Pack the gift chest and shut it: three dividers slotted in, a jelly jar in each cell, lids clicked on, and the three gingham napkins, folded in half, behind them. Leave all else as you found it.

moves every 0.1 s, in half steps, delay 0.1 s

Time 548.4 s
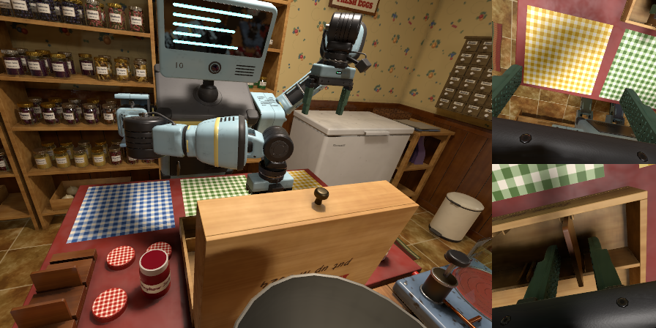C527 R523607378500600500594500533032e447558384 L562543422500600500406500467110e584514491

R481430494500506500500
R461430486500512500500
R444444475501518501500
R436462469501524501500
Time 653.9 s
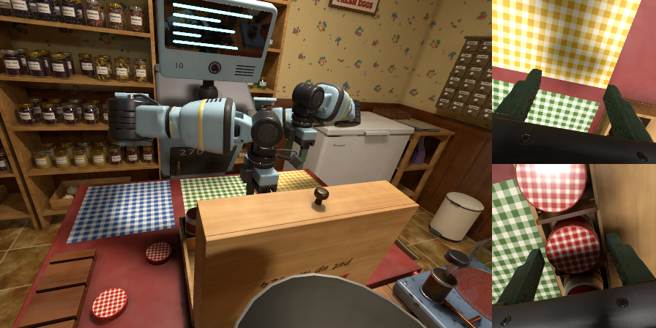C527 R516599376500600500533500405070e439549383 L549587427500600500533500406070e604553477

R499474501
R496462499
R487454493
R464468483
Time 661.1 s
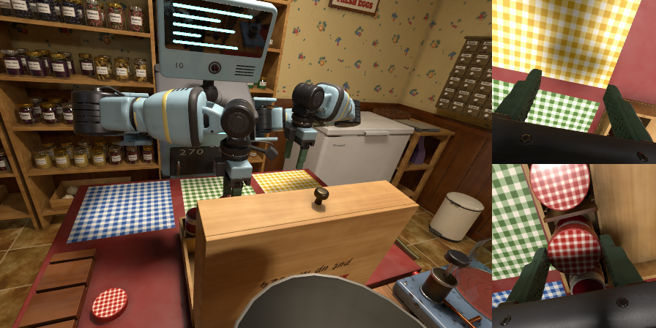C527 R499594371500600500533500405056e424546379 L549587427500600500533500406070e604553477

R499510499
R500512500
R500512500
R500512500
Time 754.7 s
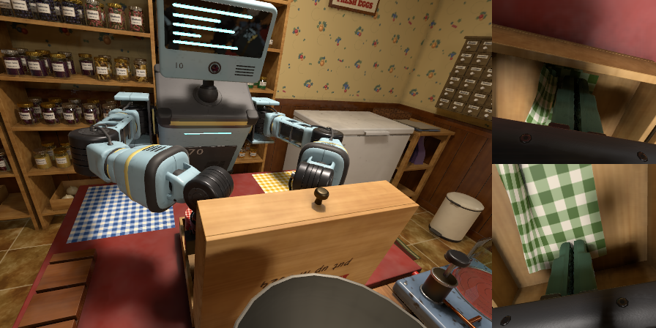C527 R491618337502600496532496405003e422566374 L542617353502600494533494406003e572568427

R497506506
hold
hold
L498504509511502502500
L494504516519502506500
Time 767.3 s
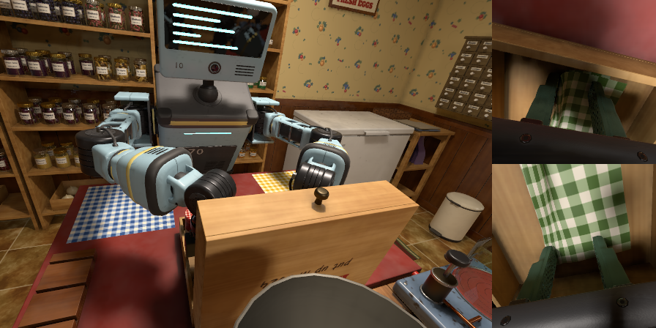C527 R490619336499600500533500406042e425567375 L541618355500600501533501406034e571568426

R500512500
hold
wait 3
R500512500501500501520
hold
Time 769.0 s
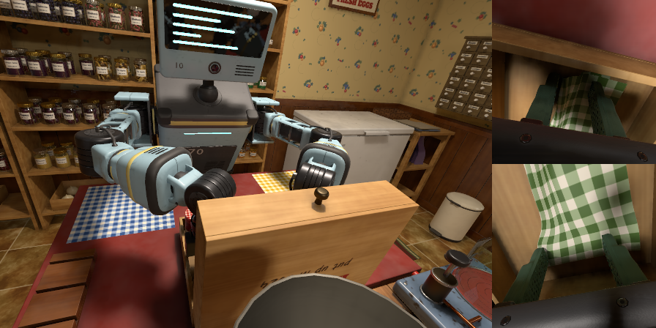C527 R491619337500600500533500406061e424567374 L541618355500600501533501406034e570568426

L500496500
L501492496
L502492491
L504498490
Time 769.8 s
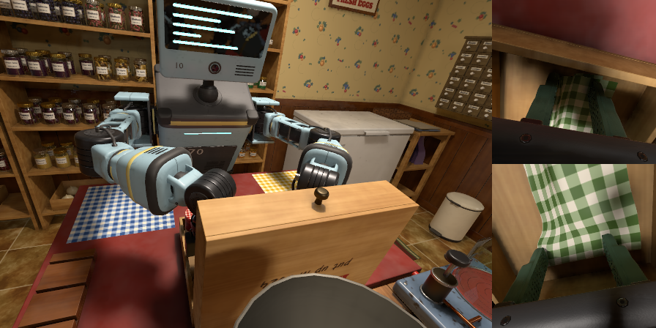C527 R491619337500600500533500406062e424567374 L542617354500600502533502406034e569568425

L500508497
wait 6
L501510499
hold
hold
hold
L500512500
hold
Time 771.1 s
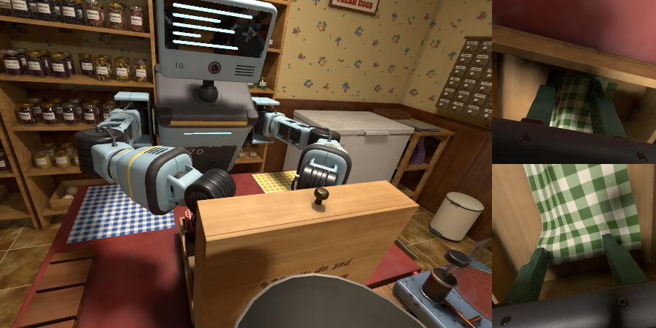C527 R491619337500600500533500406062e424567374 L542618354500600501533501406034e569568425

hold
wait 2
R497512500 L499510504
R497512503 L498510509
R497512506 L496510510501500501497
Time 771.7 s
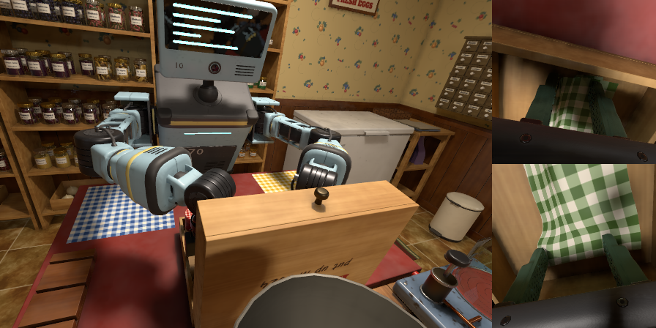C527 R490619337500600500533500406062e424567374 L542618354500600501533501406035e570568426

R496512507 L496510513503500503509
R496512507 L495510514504500501500
R496512507 L496510513
R498512509 L496512513
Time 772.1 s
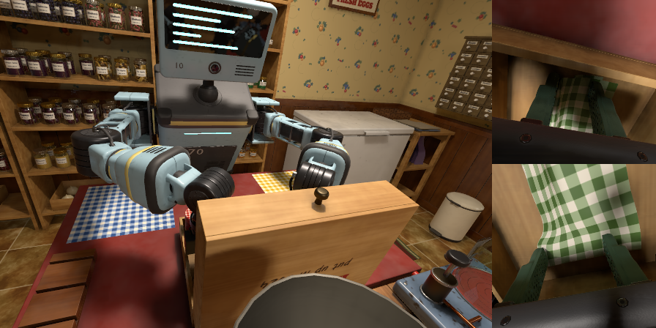C527 R490619338500600500533500406062e422567374 L541618357500600501533501406034e572568427

R496512507 L498510511
R497512506 L498510509
L499512504
hold
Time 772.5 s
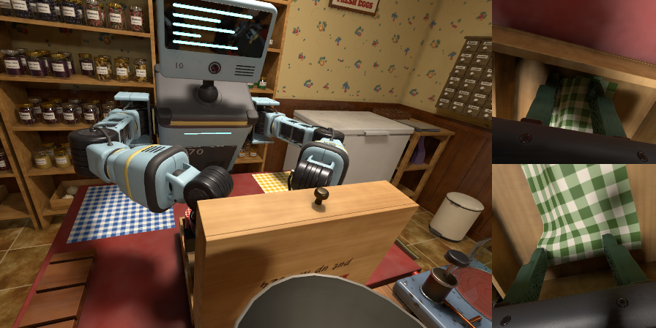C527 R489619339500600500533500406062e422567374 L540618358500600501533501406034e573568428

hold
L500498500501500501500
L499494501
L499488501
L500484500
L501482499
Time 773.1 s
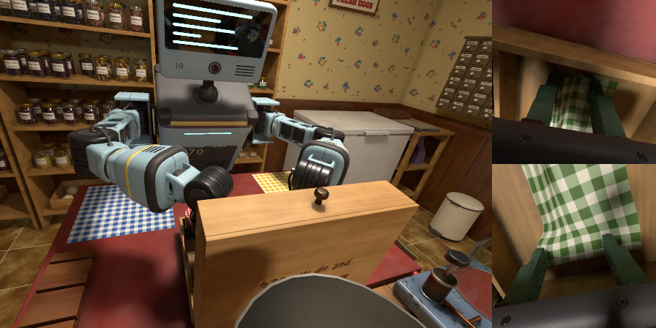C527 R489619339500600500533500406062e421567374 L540616358499600501533501406034e573568428

L500484500
L500490500
hold
hold
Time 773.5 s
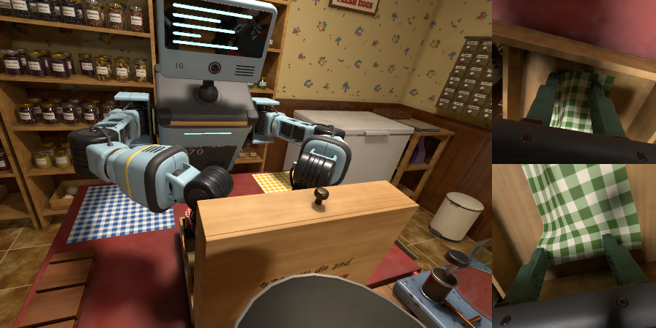C527 R489619339500600500533500406062e421567374 L540613358499600501533501406034e573566428

hold
hold
L500502497
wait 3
L500502500501500499491
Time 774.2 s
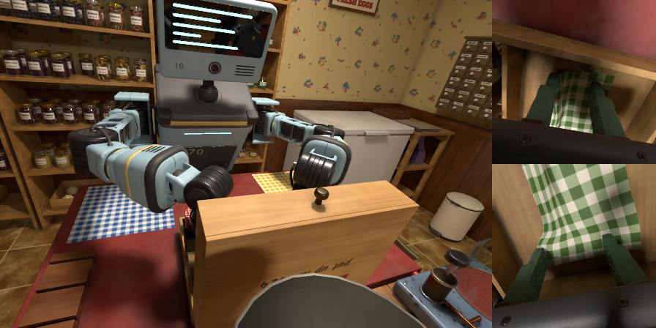C527 R489619339500600500533500406062e421567374 L540613358499600501533501406034e573566428

hold
hold
hold
L500500497
L498500496499500499500
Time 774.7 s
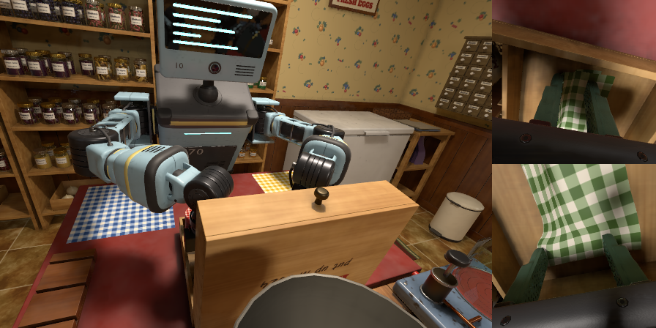C527 R489619339500600500533500406062e421567374 L540613358500600502533502406025e572566428

L500500494
L498500493
L498502493499500499500
L498506496
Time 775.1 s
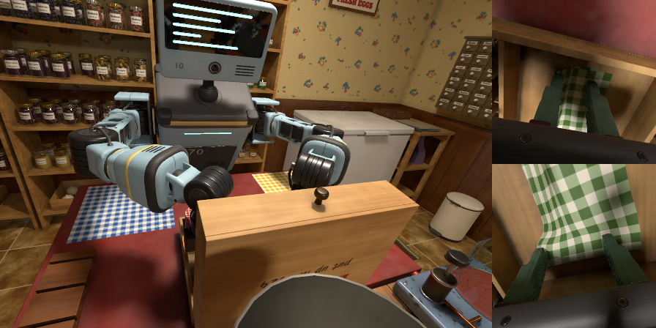C527 R489619339500600500533500406062e421567374 L540613357501600501533501406025e571566427

L500508497
L500512497
L501512499
L501512499
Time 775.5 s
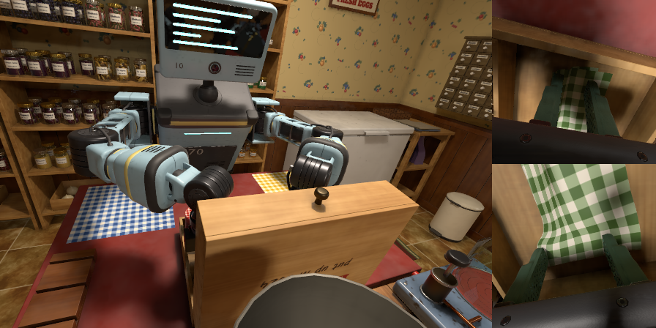C527 R489619339500600500533500406062e421567374 L540615357501600500533500406025e571567427

L500510500
L500510500
L501508499
L501506499
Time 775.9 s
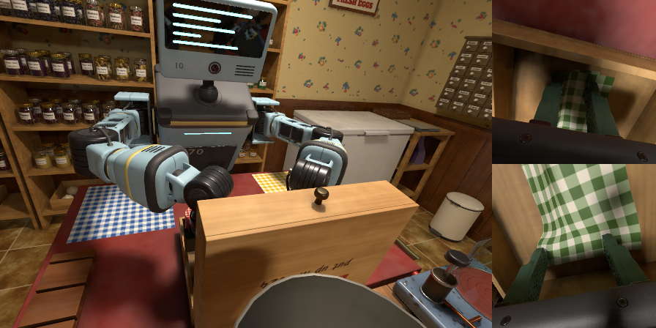C527 R489619339500600500533500406062e421567374 L540617357501600500533500406025e571568427

hold
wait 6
L500504497
L500508497
L500510500
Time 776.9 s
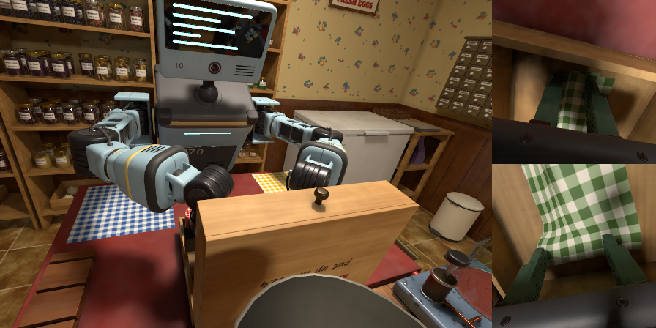C527 R489619339500600500533500406062e421567374 L540617357501600500533500406025e571568427

L500510500
L500512500
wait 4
L500512500501500501500
hold
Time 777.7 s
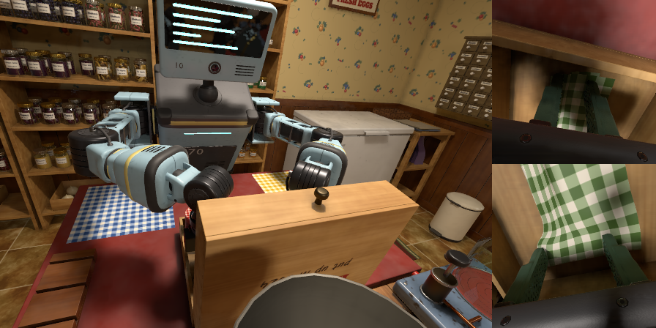C527 R489619339500600500533500406062e421567374 L540618357501600500533500406025e572568427

hold
hold
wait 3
L500510500503500500525
hold
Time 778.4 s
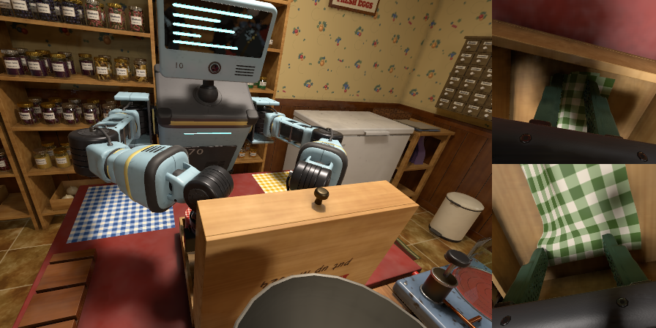C527 R489619339500600500533500406062e421567374 L540618357500600500533500406026e572568427

L501512499
hold
hold
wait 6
L501512499500500500500
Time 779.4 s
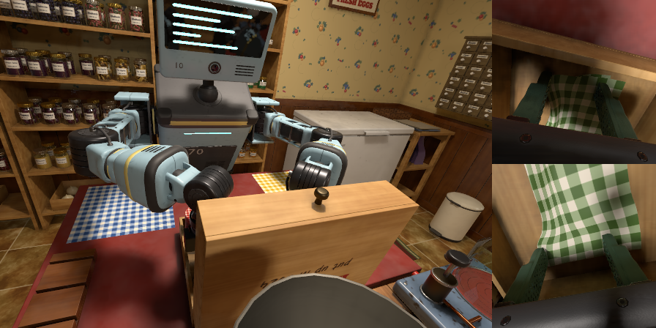C527 R489619339500600500533500406062e421567374 L540618357501600500533500406049e571568427

hold
hold
hold
hold
R500510500503500500514 L503512500501500499522
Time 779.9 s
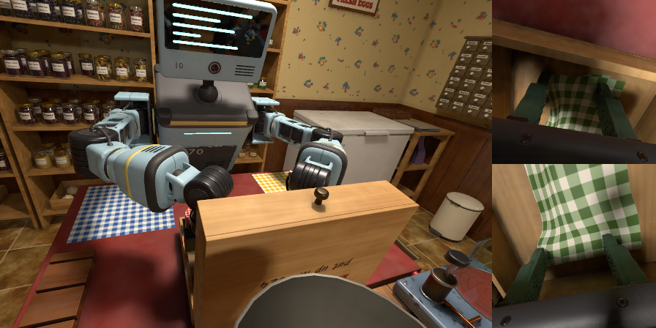C527 R489619339500600500533500406062e421567374 L540618357500600500533500406049e572568427

R500512500
R499512499501500501500
R500512497 L500512500501500501500
hold
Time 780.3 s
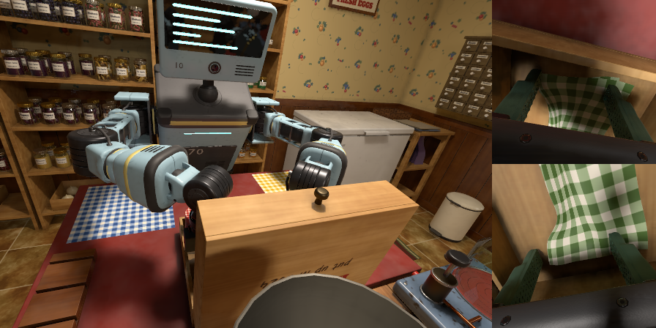C527 R489619340500600500533500406075e421567374 L540618357501600500533500406071e571568427

hold
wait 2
R499514499
hold
hold
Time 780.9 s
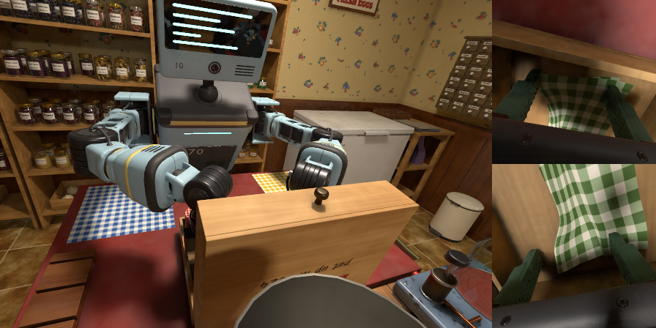C527 R489619340500600500533500406076e421567374 L540618357500600500533500406071e572568427

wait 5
L501512499501500499521
hold
R499512499
L500514500
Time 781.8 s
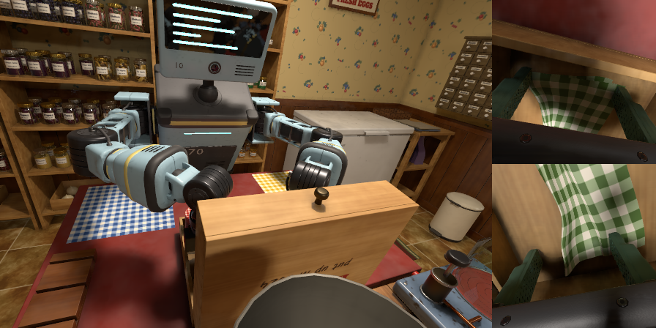C527 R489619339500600500533500406075e421567374 L540618356501600500533500406091e571568427

hold
hold
L501512499
hold
L501514499
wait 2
R500506497 L501506499
R500498497 L501496499500502500500
R500486497 L503480497
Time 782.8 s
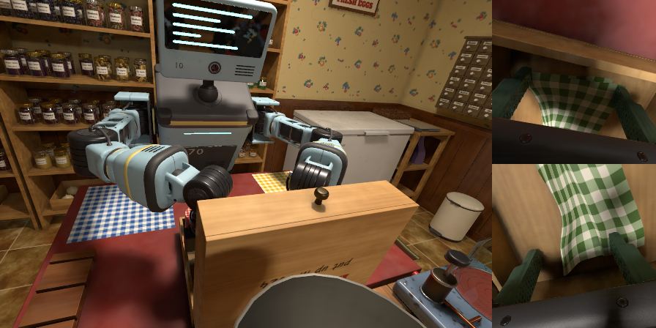C527 R489619339500600500533500406076e421567374 L540618356501600500533500406092e571568427

R501472499 L503464497499500501500
R503462500 L500454497
R503462500 L501452499
R507466498 L510454501
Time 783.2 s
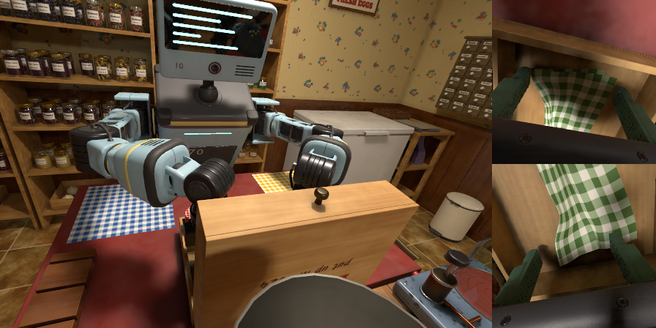C527 R490613339499600501533501406076e423564374 L540611356500600500533500406092e571565427

R516468501 L519458506
R527472506 L529462510
R533478509 L534464513
R536484509 L539472514
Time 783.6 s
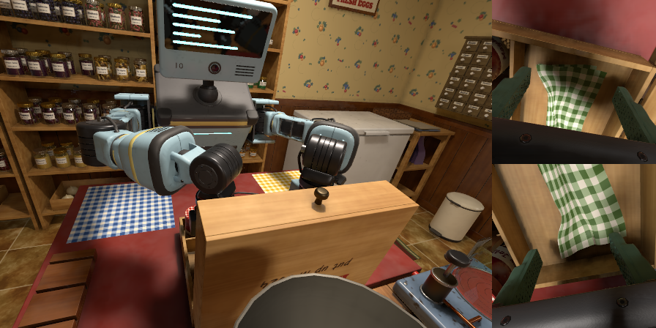C527 R493606339499600501533501406076e427560376 L544601357500600500533500405092e572561428

R537486510 L540478515
R539492511 L543488518
R539498511 L545494519
R536500509 L543496518
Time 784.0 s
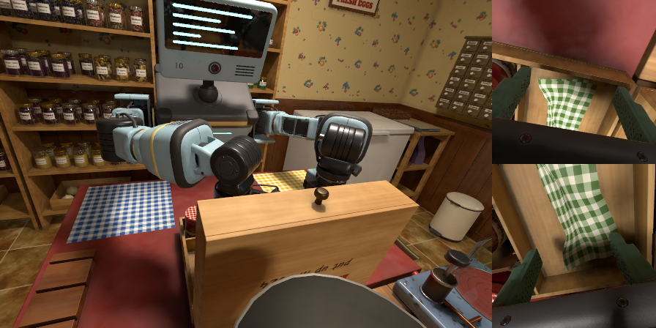C527 R501603341499600501533501406076e436559379 L553596360500600500533500405092e577559432

R531500507500502500500 L537496516
R524500506 L529498513
R517502505500500500500 L519500509
hold
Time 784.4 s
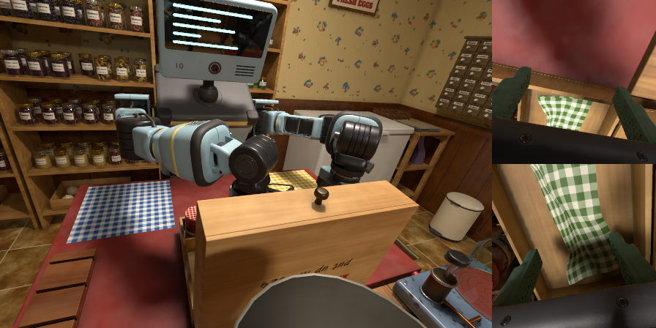C527 R508603343499600501532501405076e444559383 L561595364500600500533500406092e582559437

L501500501
hold
R500500500
hold
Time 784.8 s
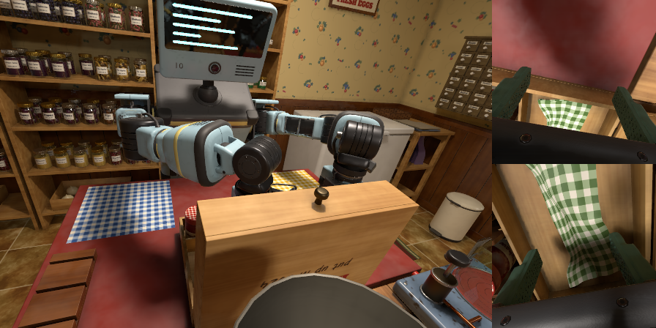C527 R509603343499600501532501405076e445559383 L563595365500600500533500406092e583559437

hold
R501504501500500500460
R506508503500500500460
R507514504500500500460
R509518505500500500468
R510520507
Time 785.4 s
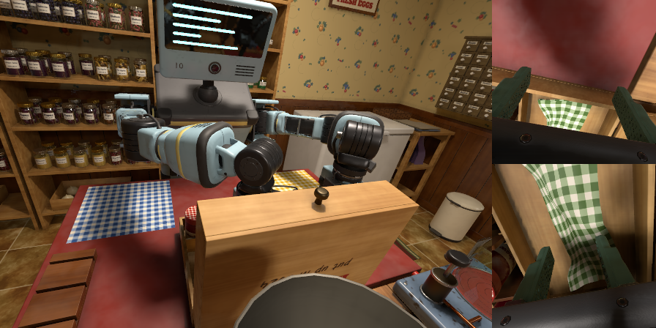C527 R510605344499600501532501405040e446560383 L562595365500600500533500406092e583559437

R512522508499500499500
R510524507
R504526504
R503526503
